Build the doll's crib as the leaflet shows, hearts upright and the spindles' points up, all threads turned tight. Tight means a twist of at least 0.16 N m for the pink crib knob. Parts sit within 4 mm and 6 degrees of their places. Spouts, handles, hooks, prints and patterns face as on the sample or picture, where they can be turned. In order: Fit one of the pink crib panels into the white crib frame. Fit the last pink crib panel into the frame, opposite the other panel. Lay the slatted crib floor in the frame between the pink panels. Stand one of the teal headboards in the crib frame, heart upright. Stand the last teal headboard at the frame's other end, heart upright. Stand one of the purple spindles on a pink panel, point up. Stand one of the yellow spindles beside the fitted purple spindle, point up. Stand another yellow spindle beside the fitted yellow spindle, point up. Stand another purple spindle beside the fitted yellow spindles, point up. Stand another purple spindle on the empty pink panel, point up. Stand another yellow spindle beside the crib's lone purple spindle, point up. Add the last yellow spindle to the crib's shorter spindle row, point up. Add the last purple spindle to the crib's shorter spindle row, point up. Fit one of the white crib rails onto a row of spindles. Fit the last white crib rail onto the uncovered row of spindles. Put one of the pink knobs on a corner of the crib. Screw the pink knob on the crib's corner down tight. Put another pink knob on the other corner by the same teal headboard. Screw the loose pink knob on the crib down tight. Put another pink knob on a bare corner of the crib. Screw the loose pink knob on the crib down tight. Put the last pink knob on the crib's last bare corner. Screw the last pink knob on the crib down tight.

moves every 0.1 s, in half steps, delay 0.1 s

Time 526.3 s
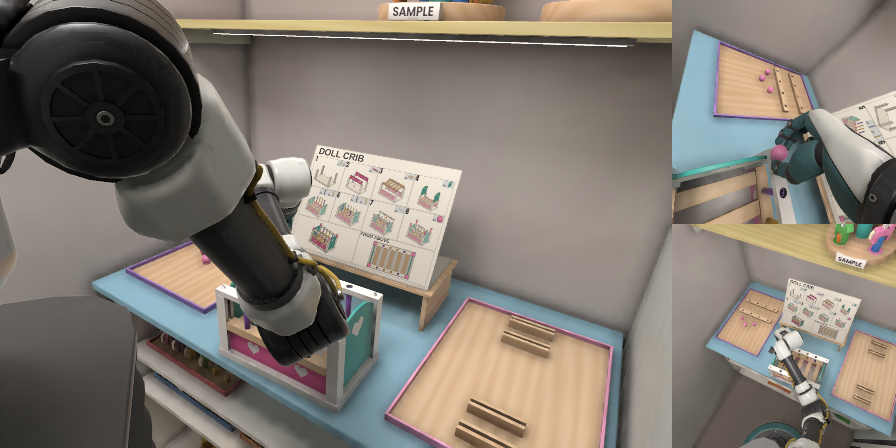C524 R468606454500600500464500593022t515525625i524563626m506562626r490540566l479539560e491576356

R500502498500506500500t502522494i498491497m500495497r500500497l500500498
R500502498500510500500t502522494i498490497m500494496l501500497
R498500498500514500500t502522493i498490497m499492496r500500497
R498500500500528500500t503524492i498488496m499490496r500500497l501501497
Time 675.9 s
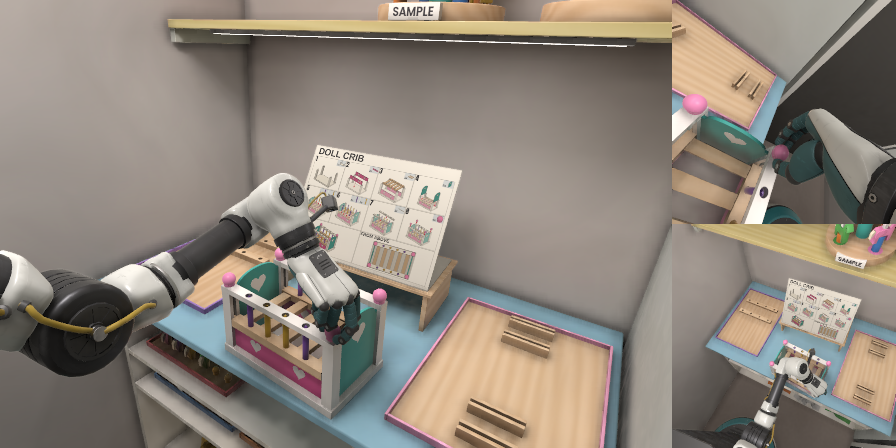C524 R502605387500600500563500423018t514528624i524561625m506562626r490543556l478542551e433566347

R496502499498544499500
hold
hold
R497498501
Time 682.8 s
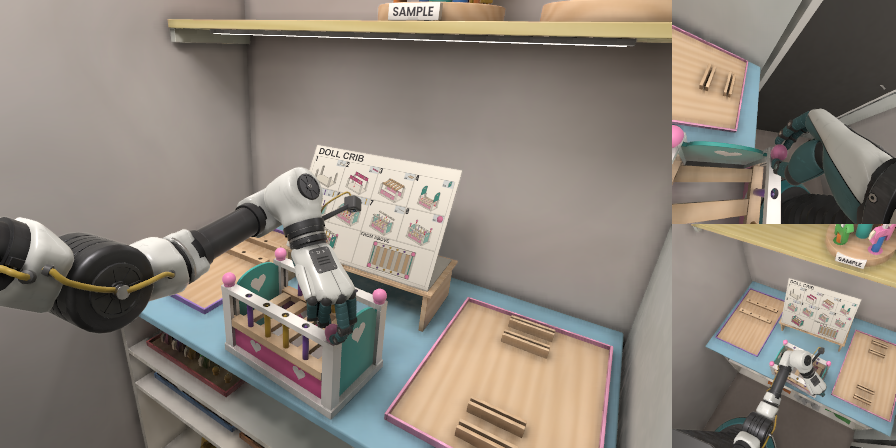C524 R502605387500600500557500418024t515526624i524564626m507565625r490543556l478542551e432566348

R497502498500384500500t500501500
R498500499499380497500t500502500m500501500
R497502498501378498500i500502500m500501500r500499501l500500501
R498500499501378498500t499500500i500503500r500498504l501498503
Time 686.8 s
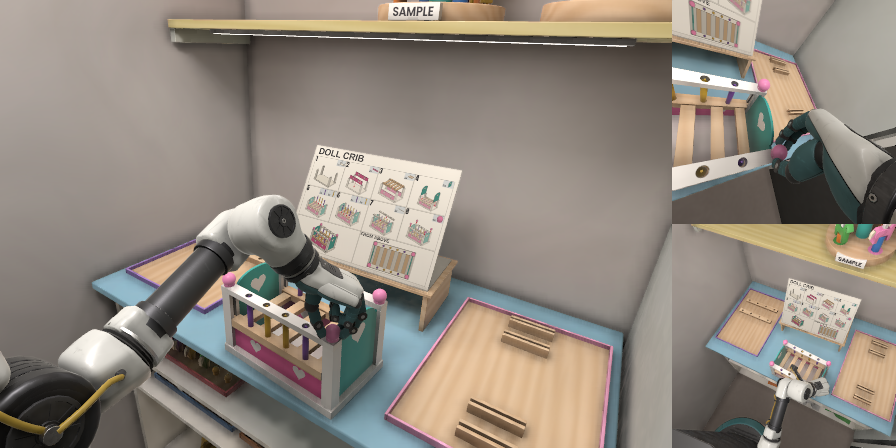C524 R502605387499600501600501504018t515529624i524562625m506562626r491541558l479540552e429579328

R496502502498622499500
R496500502497622501500
R496500502497622501500r500501499l500501499
R494500501497590501500
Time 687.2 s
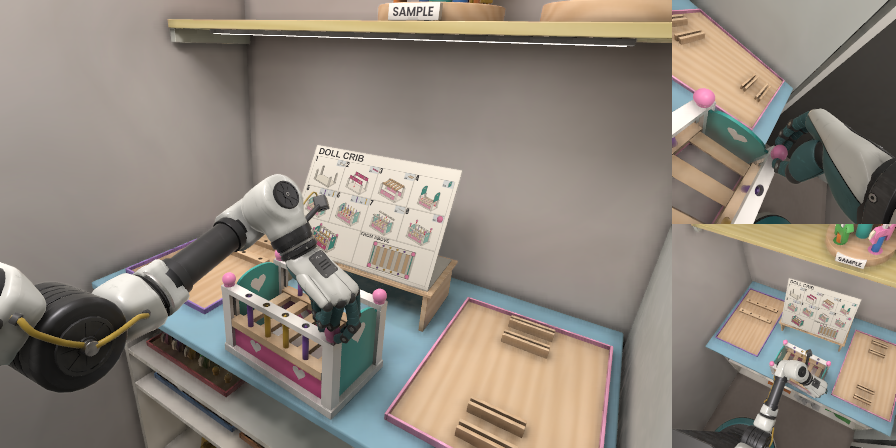C524 R502605387500600501571501430018t514529624i524562625m507562626r490541557l479541552e432567347

R494500501498548499500
hold
hold
R496500502499496502500t501511497r500501500
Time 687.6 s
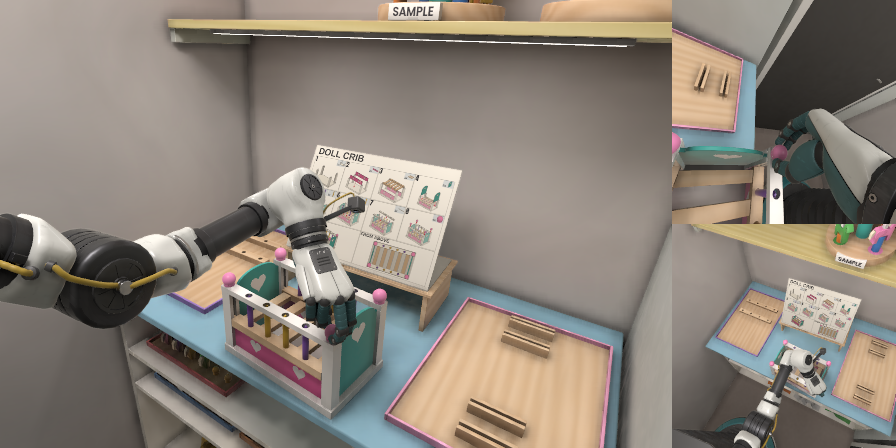C524 R502605387501600500547500411018t515529624i524562625m507562626r490542556l478542551e434562351

R496500502500494500500t500505499i499497499m500497499
R496502502500488500500t500499500i500501500m500501500r500499500
R496502502500478500500t500497500i500503500m500503500r500499500
R499502502500444500500t500495500i500504500m500504500
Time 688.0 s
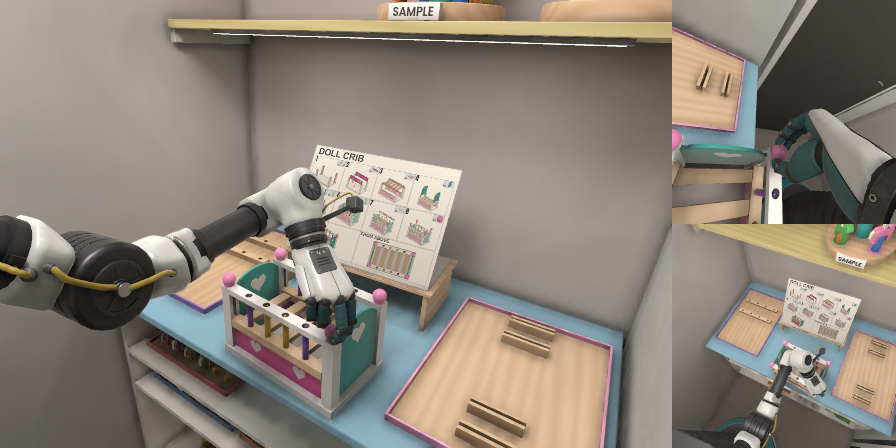C524 R502605387500600500551500414021t515528624i524564626m507563626r490542556l478542551e433563350

R498502499502408501500t500494500i500505500m500507499r500499502l500499501
R498502499500384500500t500498500i500505500m500506499r500499506l501498505
R499500497501378498500i500503500r500499505l500499504
R498500499501378498500m500501500l500499503
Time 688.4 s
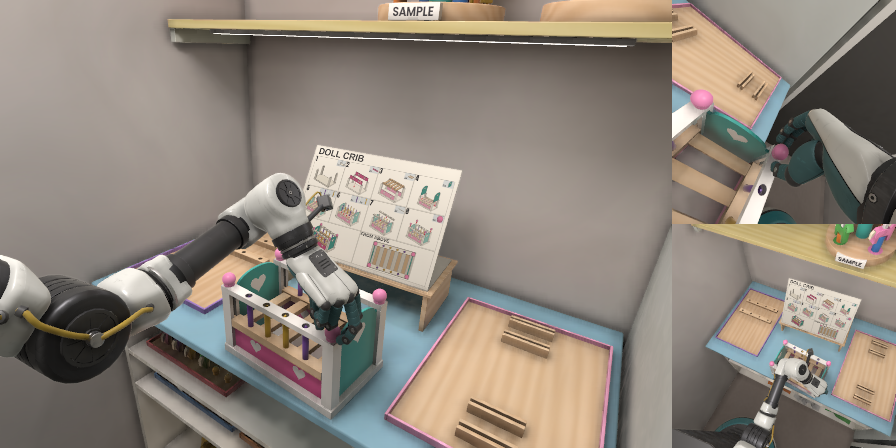C524 R502605387500600500592500460032t515523624i524569626m507570625r490540560l478540554e428576334

R498500499500378500500m500499500r500500502l500500502
R498500499500378500500i500499500m500498500r500500502
R498502499500378500500
R497500501501380498500r500500502l500500502
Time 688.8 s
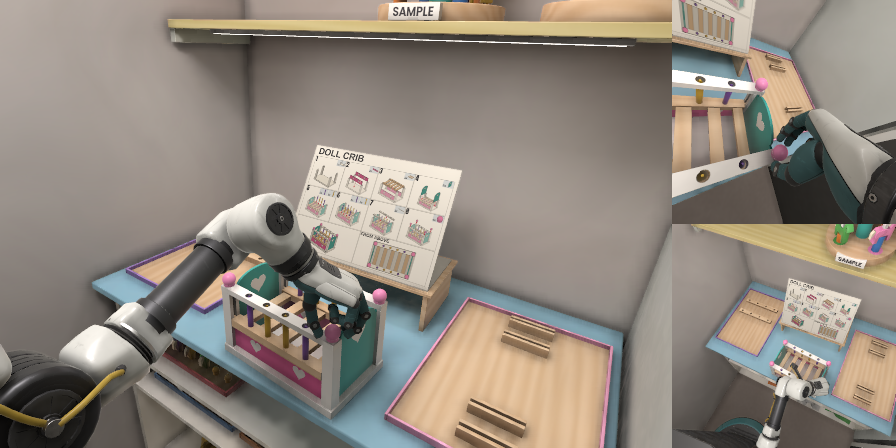C524 R502605387500600500592500539031t515524624i524569626m507570625r490540563l478540556e434580314

R497502501502380501500r500500502
R498500499502386501500
R500500500502392501500r500500502l501500501
R500500500502396501500l501500501
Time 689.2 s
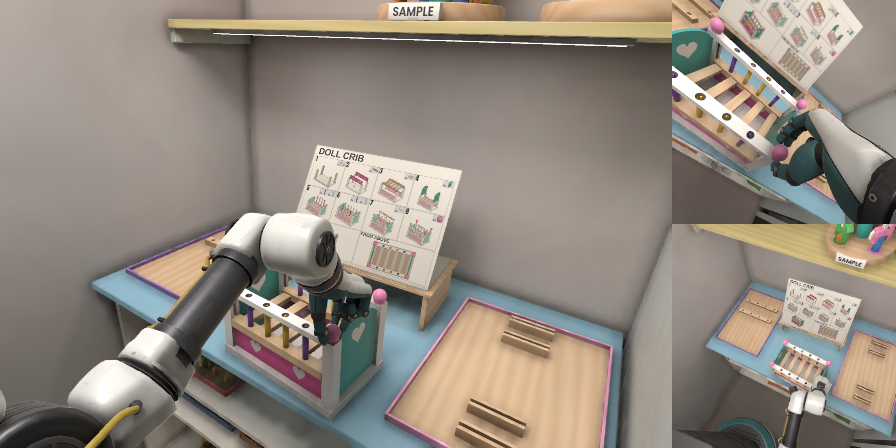C524 R502605387501600499537500593030t515524624i524569626m507569625r490540565l478540558e448573302

R500500500501394503500
R500500500499392502500l500499501
R500500500499390502500
R499500502501398503500
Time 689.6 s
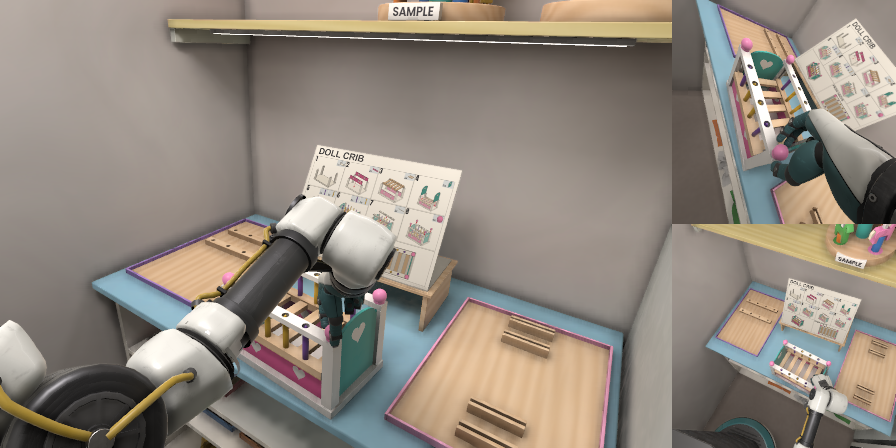C524 R502605387501600499467501595030t515524624i524569626m507569625r490540566l479539559e457564312

R497498501502434501500
hold
hold
R498500499500500500500
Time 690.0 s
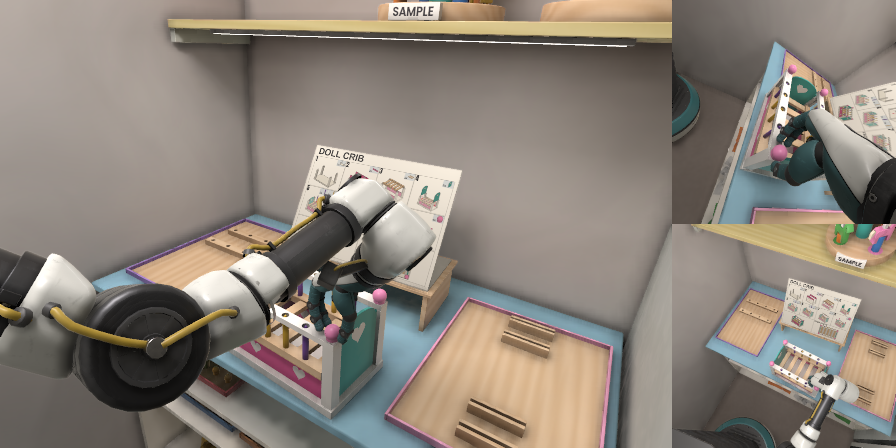C524 R502605387500600500434500575030t515524624i524569626m507569625r490540566l479539559e459559321

hold
hold
Rt500501500i500498500m500499500
Rt500505500i500494500m500495500
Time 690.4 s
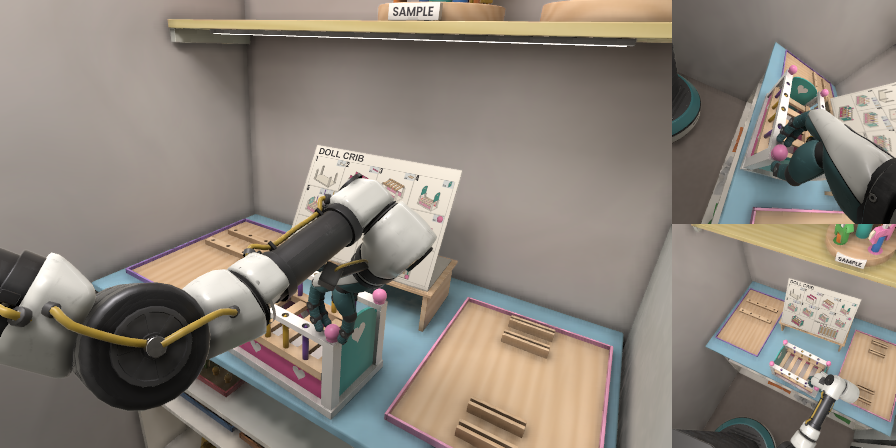C524 R502605387500600500434500575030t515524624i524569626m507569625r490540566l479539559e459559322

R497500501500502500500
R497500501500506500500t500505500i500494500m500495500
R497500501500508500500t501500500i500494500m500495500
R498500499500512500500i500499500m500495500
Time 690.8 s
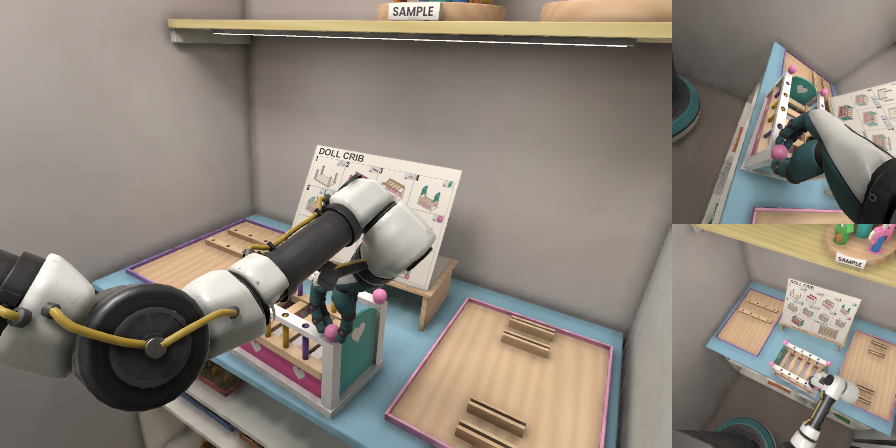C524 R502605387500600500436500577022t515527625i524563626m507564625r490540566l479539559e459559321

R498502499500520500500m500495500
R499502497498550499500t500507499i499496499m500499499
R499502497498582499500t500512497i499493498m499497498r500500497l500501498
R497502498500602500500t500516496i498491497m499495497l501500497
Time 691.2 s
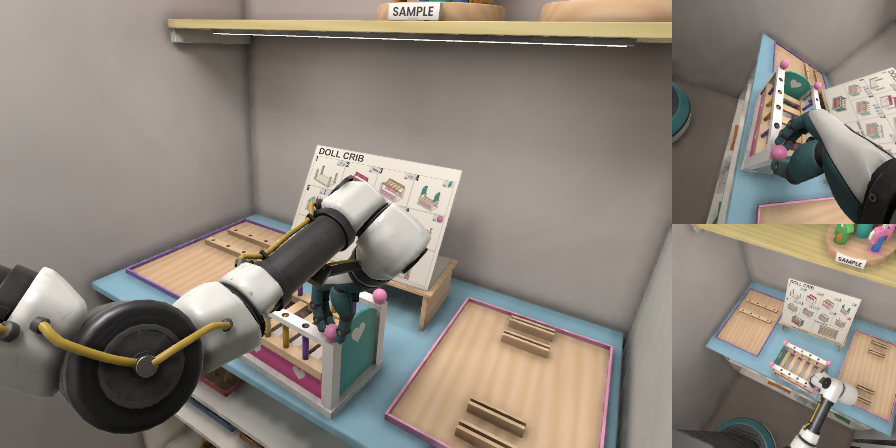C524 R502605387500600499455501589020t515527625i524562626m507562626r490540566l479539559e457564311

R497502498501606498500t501514496l501501497
R497502501501608498500t502512497i498491497m500493497r500500497l501501497
R497502501500610500500
R497502501500610500500r500500497l500500498
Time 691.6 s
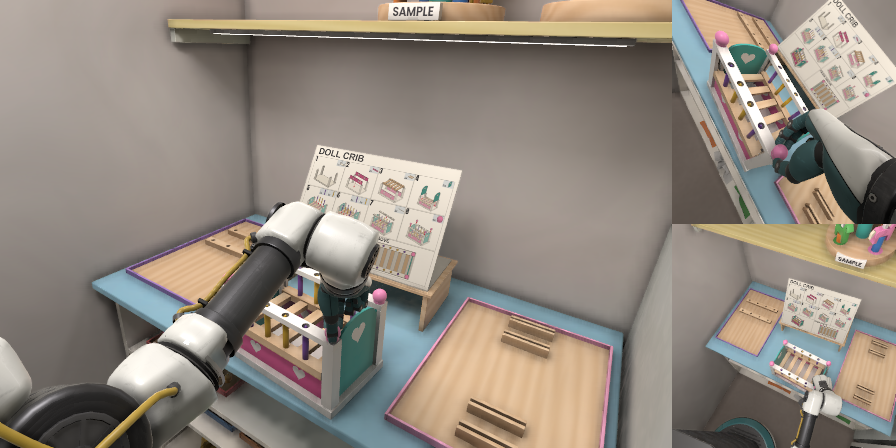C524 R502605387500600500524500597018t514529624i524562626m506563625r490540562l479540556e448573302

R497502501500614500500r500500497l500500498
R497502501499616497500
R497502501498618499500r499501497l500501498
R497502501498622499500
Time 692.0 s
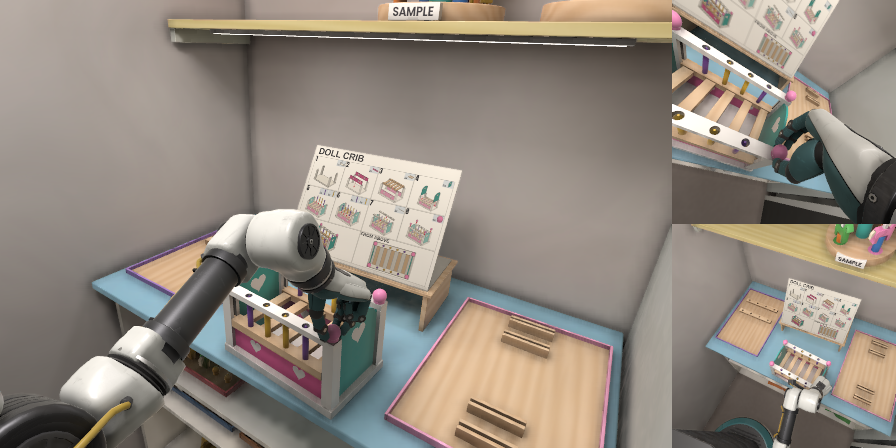C524 R502605387500600501584500554018t514529624i524562626m506562625r491540559l479540553e434580314

R497502501498622499500
R497502501498622499500r500501498l500501498
R497502501497622501500
R496500502497624501500
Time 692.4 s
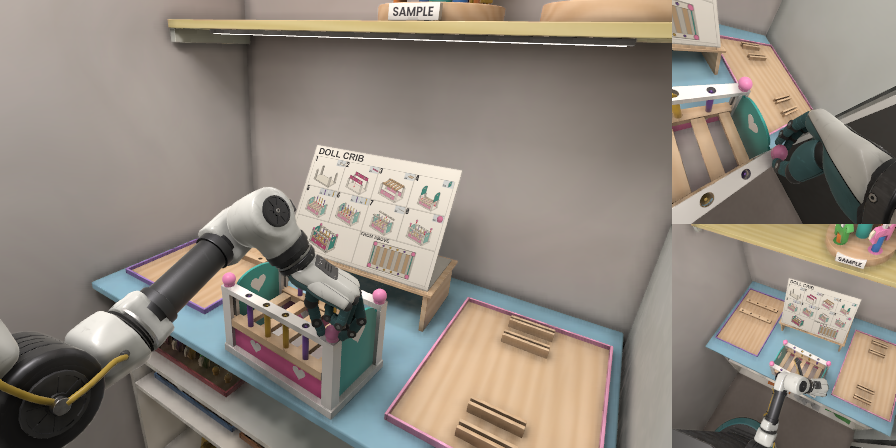C524 R502605387500600501597500476018t514529624i524562626m506562625r490541557l478541551e429576334

R496500502497622501500t502513497r500502499
R496500502497610501500
R494500501497572501500
R494500501498532499500
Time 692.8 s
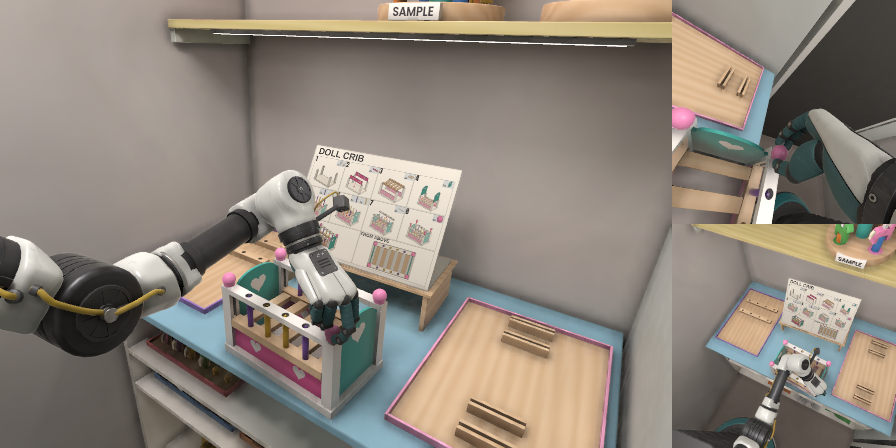C524 R502605387500600500553500415018t514529624i524561626m506562625r490543555l478542551e434562350

R494500501500508500500
Rt503509498i499494499m500496499
Ri499493498
R497500501500498500500t501504499i499496499m500498499
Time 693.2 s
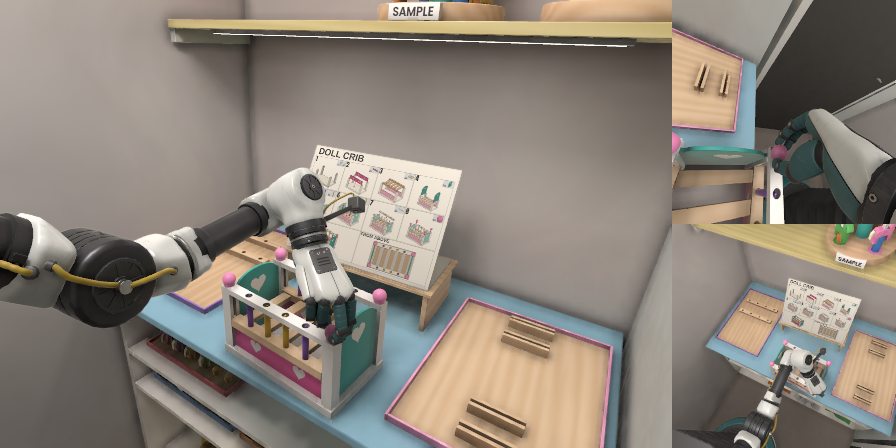C524 R502605387500600500547500411019t515529624i524562626m506563625r490543555l478542551e434561351

R497500501500496500500t499500500i500499500m500499500
R497502501500492500500t499498500i500502500m500502500
R497502501500486500500t499496500i500504500m500504500
R497502501500462500500t500495500i499507499m500506499r500499502l500499501
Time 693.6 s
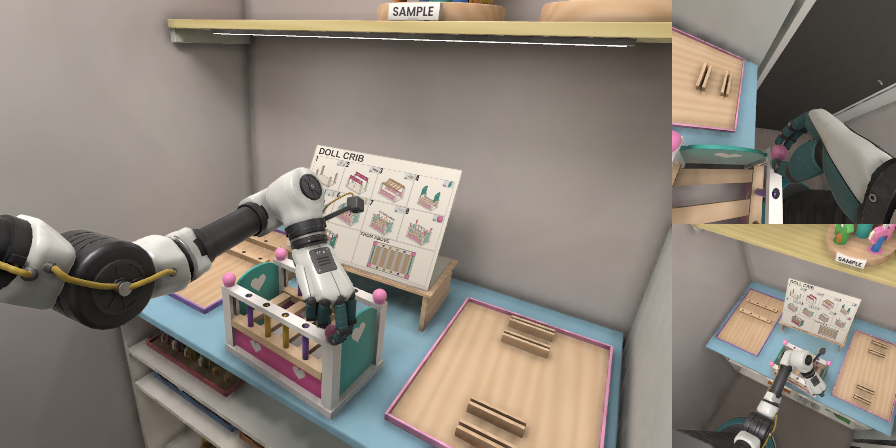C524 R502605387500600500550500413022t514527625i524564626m506564626r490543555l478542551e434563350

R497502501500424500500t500497500i499507499m500506500r500496504l501498505
R497502498500394500500t501499500i500504499m500503500r500499505l500499504
R498500496500382500500i500501500r500499503l501498504
R498500496500378500500i500499500r500500506l500499504
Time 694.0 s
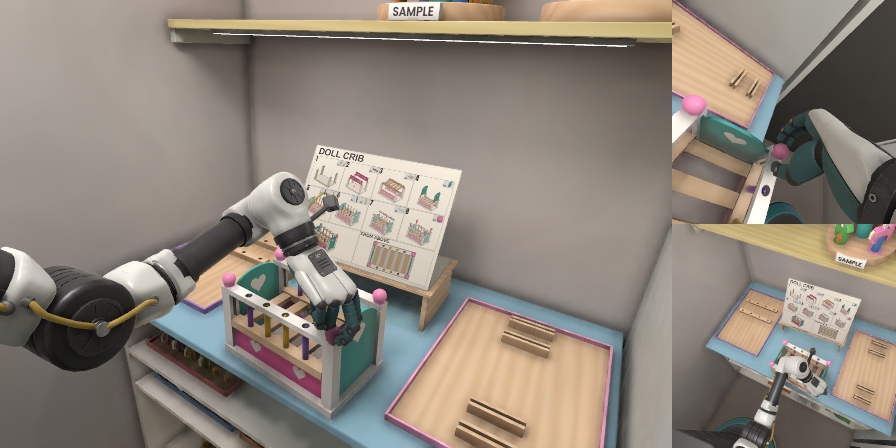C524 R502605387500600500587500450031t514524625i524570625m506570625r490541560l478540554e429575337

R498502499501378498500l501499504
R497502501501376498500l500500504
R497500501501378498500r500500502
R497500501500380500500
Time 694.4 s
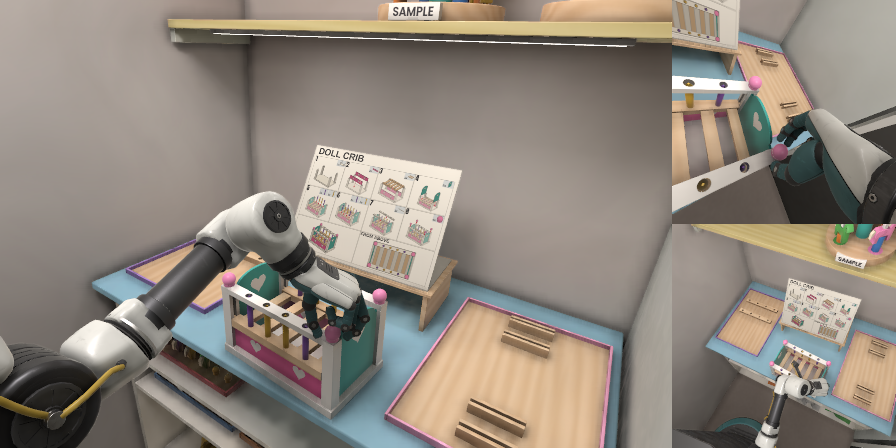C524 R502605387500600500595500530031t515524625i524570625m506570625r490540565l479539559e432581316

R498500499500382500500
R498500499502384501500
R500500500502390501500
R500502500501392503500
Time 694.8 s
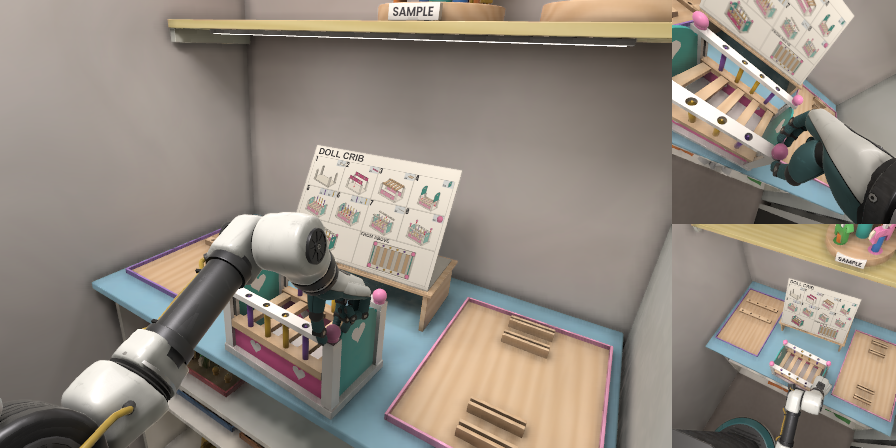C524 R501605387501600500546500589031t515524625i524570625m506570625r490540566l478539560e446574302

R500500500501394503500
R500500500501394503500
R500500500501392503500
R499500502500390500500
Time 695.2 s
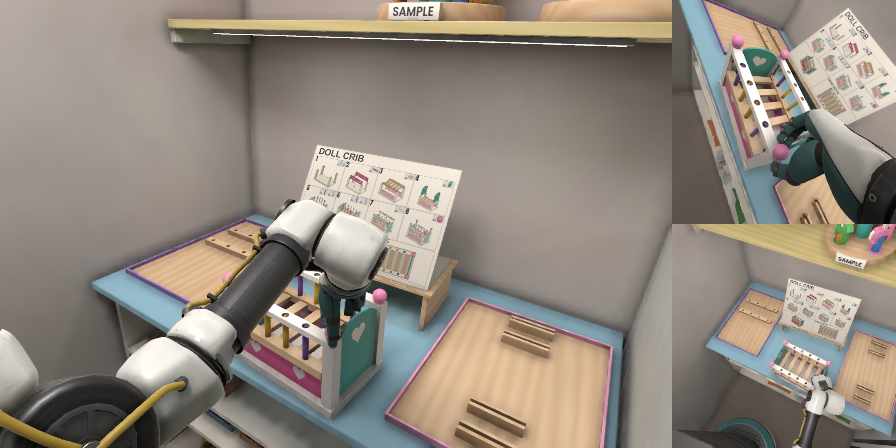C524 R502605387501600499477501597031t515524625i524570625m506570625r490540566l478539560e456565309

R498498503502414501500
R496498502502454501500
hold
R498500496498498499500
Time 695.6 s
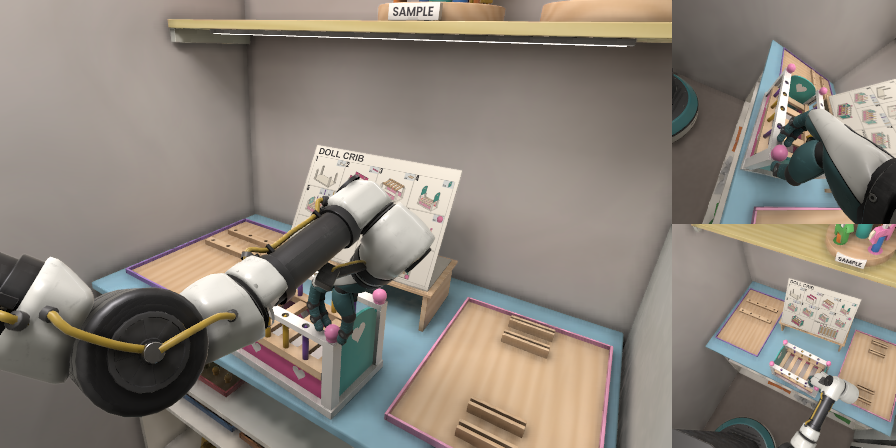C524 R501605387500600500435500576031t515524625i524570625m506570625r490540566l478539560e459559321

hold
hold
R499500502500502500500t500506500i500495500m500495500
hold
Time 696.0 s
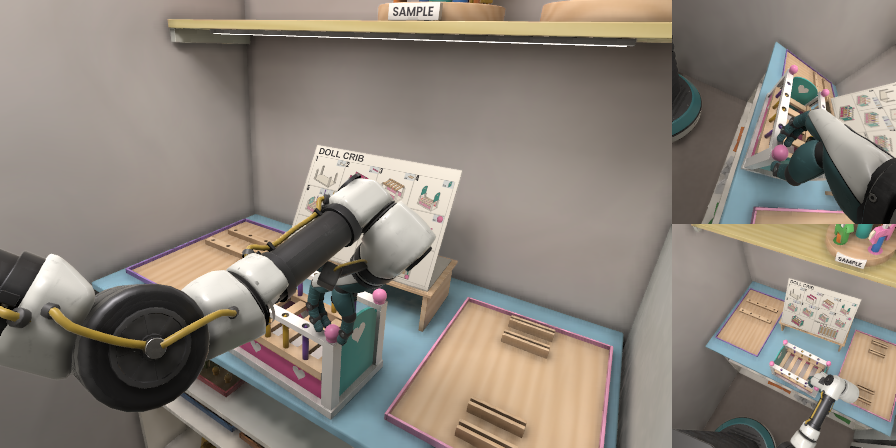C524 R502605387500600500434500576029t515525625i524569625m506569625r490540566l478539560e459559321

R497500501500506500500i500495500m500495500
R497502501500508500500t500500499i500495500m500495500
R496502499500512500500i500495500m500495500
R498502499500520500500i500495500m500499500
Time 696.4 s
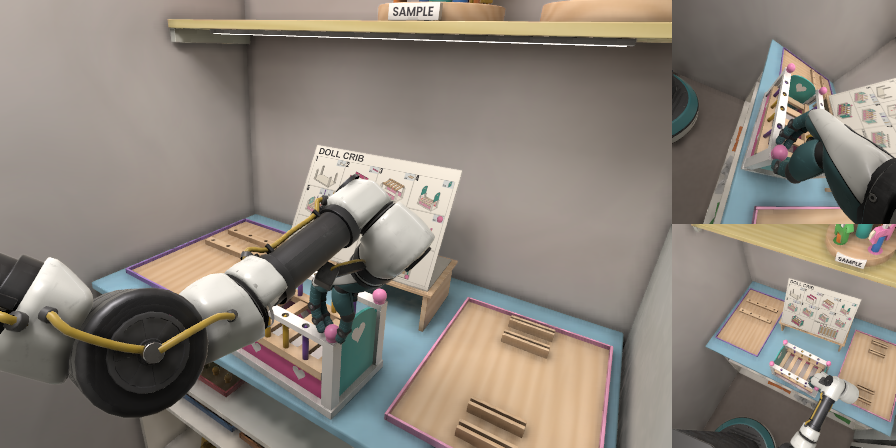C524 R501605387500600500438500579022t515526624i524563626m506563626r490540566l478539560e458560320

R499502497500550500500t501505500i500499500m500499499
R499502497500582500500t501510498i499498499m500496498r500500499l501500498
R498502496500602500500t501514497i499496498m499493497r500500497
R497502498501606498500i499494498l501500497
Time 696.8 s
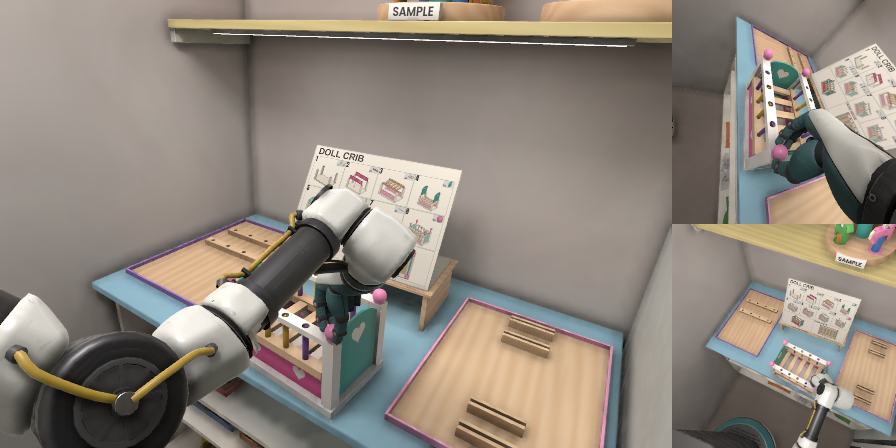C524 R502605387500600499480500598019t515529624i524563626m506564626r490540565l479539558e456566307

R497502501501608498500i499493498m499492497r500500497l501500497
R497502501500610500500m500492497r500500497
R497502501500612500500l501500498
R497502501498614499500r500500497l500500498
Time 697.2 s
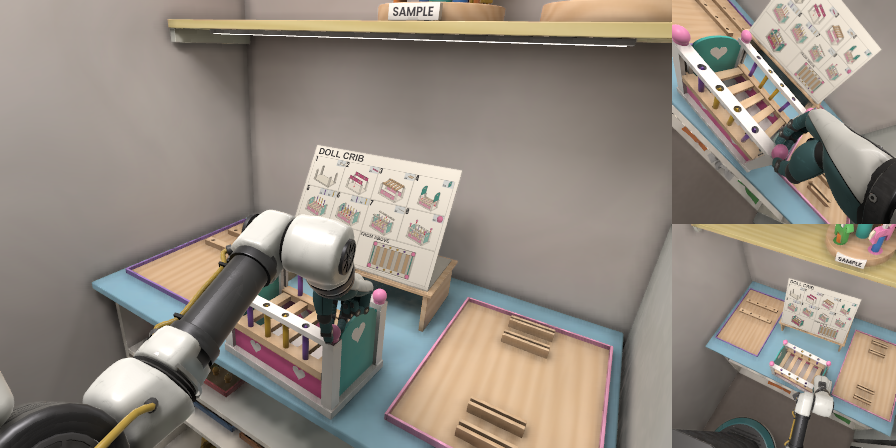C524 R502605387499600500550500587019t515530624i524563626m506564626r490540561l479539556e445575303

R498502499498616499500
R498502499498620499500r500500497l500500498
R498502499498622499500
R497502501498620499500r499501498l500501498
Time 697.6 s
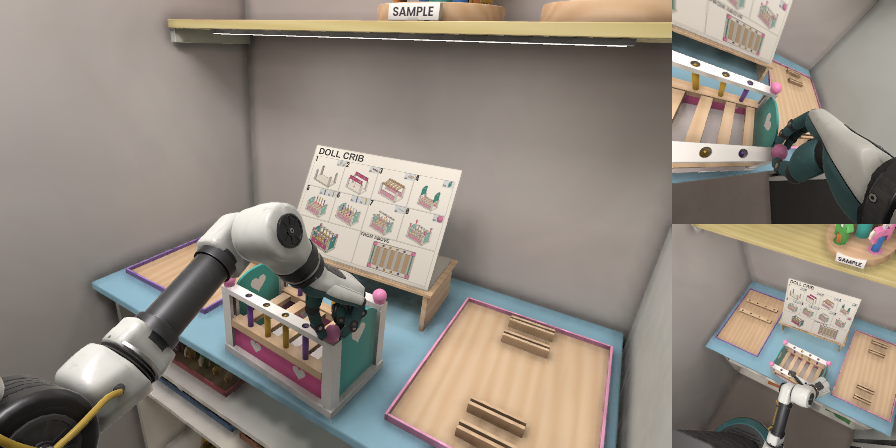C524 R502605387499600501597500525019t515530624i524563626m506563625r491540558l479539553e431580319

R496500499498622499500
R496500499498622499500
R497500501497622501500r500501499l500501499
R497500501497622501500
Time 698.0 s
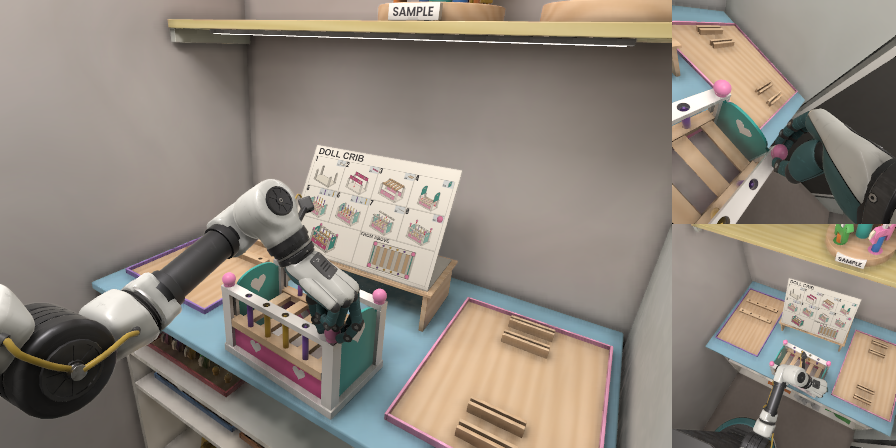C524 R502605387500600501585501447019t515530624i524563626m506563625r490541557l479540552e429573340

R497500501498612499500
R496500499498572499500r500502499l500501499
hold
hold
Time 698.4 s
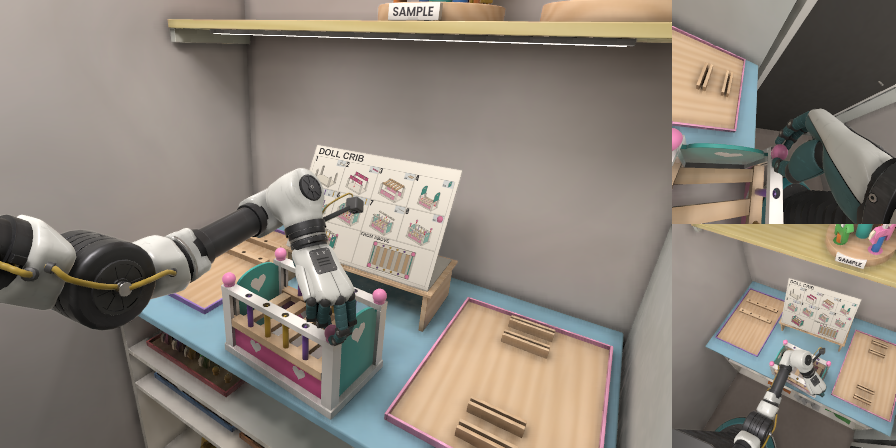C524 R502605387500600500547500411018t515530624i524563626m506563626r490543556l478542551e434561351

hold
R496500499500496500500t500507498i499495498m500495498
R496500499500494500500t500502500i500498500m500499500
R496502499500488500500t500499500i500501500m500501500
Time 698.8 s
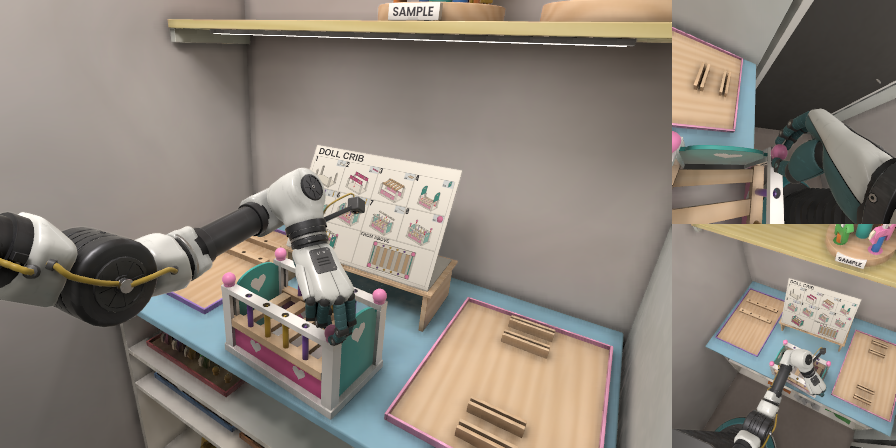C524 R502605387500600499548499412019t516529624i524563626m506563626r490543556l478542551e434562351

R496502499502476501500t500497500i500503500m500504500
R497502501502442501500t499495500i500505500m500505500
R498502499503406499500m500504500
R498502499501384498500t499498500
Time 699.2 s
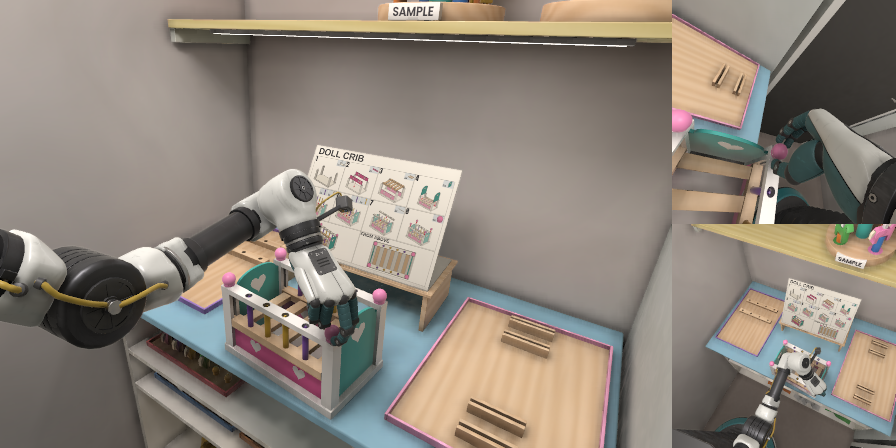C524 R501605387499600500575501434028t515525624i524568626m506568626r490543556l478542551e430570344

R498500496501378498500i499502500r500499502l500499501
R498500499500378500500r500498506l501498505
R498502499501376498500r500498505l500498504
R498502499501378498500r500497504l501498506
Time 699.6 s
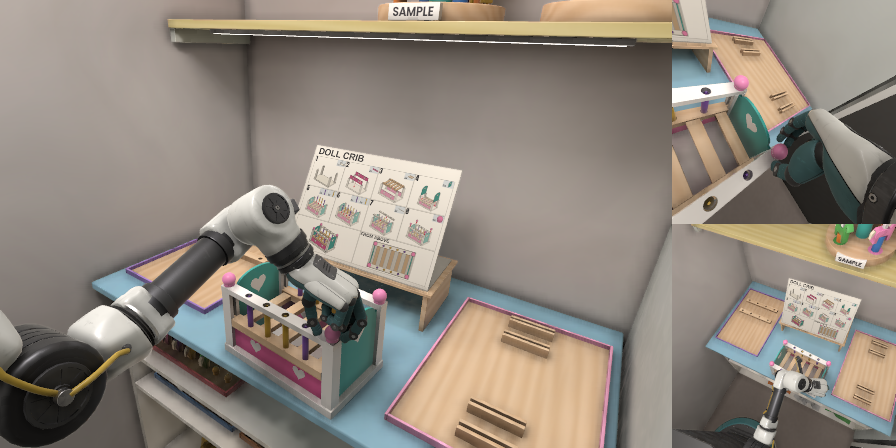C524 R501605387499600500600501510030t515524624i523570626m506569626r490541560l478540554e429580324

R498502499501378498500i500500499r500499505
R499500502500380500500m500500499l501500504
R499500502500382500500l500500502
R498500499502386501500r500500502
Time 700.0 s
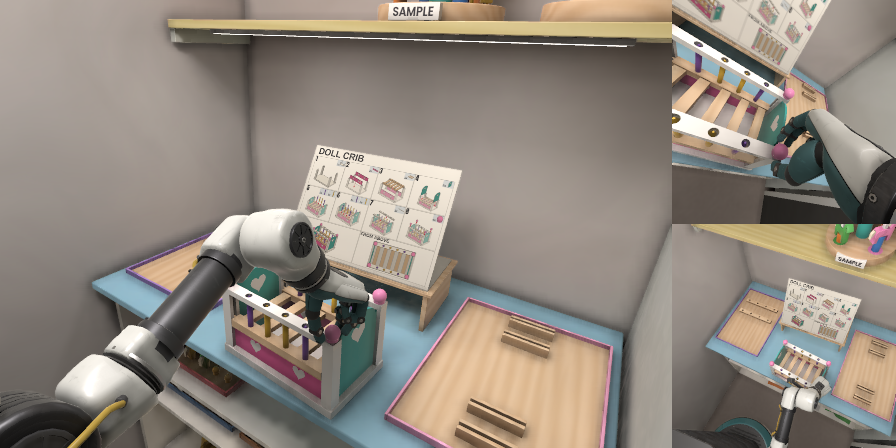C524 R501605387501600499562500579030t515524624i523570625m506569625r490540565l479539559e441577306

R498500499502390501500l500500501
R500502500501392503500
R500500500501394503500
R500500500501394503500
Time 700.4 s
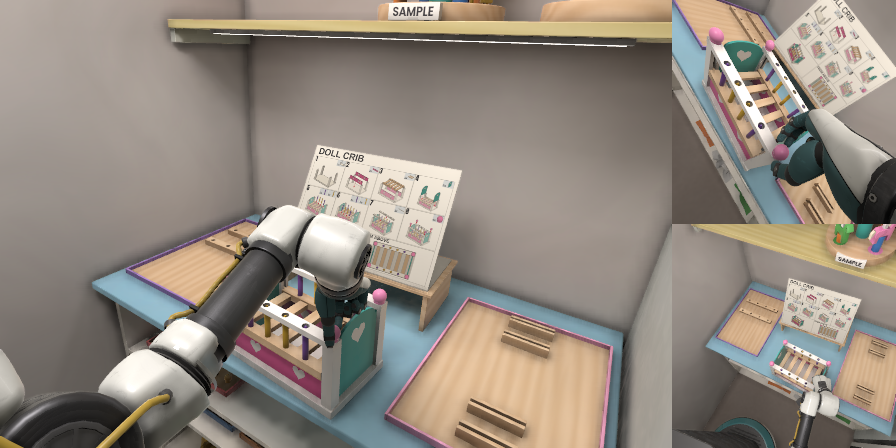C524 R501605387501600499493501600030t515524624i523570625m506569625r490540566l479539560e453568304

R500500500501392503500
R499498502501400503500
R496498502502434501500
hold
